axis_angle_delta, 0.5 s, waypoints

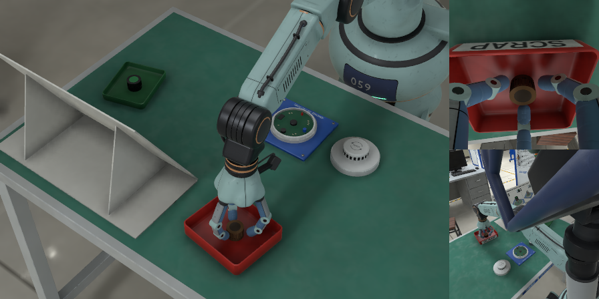R 688 -13 29, 14 0 -99, 72 68 10, 42, tips 0 -29 146, 25 14 146, -25 14 146. Base. Camera 1457 449 1172, -59 -37 -72, -51 86 -3

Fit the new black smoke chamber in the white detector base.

position: -2.8 -1.1 4.7; rotation: -0.14 0.33 0.93 1.6; gripper: 4.6; thumb: 0.0 -0.1 0.1; index: 0.2 0.1 0.1; middle: -0.2 0.1 0.1
base: 0.0 0.0 0.0
